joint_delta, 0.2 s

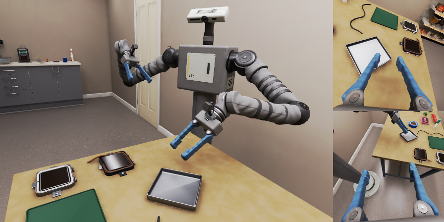R joints 22 57 8 133 -106 109 -69, 375 -215 264, 18 74 -65, 98 -9 17, 124. L joints 37 52 -40 111 -146 61 12, 638 220 100, 69 -39 -61, -37 -91 17, 52. Camera 1174 542 445, -77 -56 -31, -59 81 3

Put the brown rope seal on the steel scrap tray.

R498499502500501500499500 L583396431464387597526492
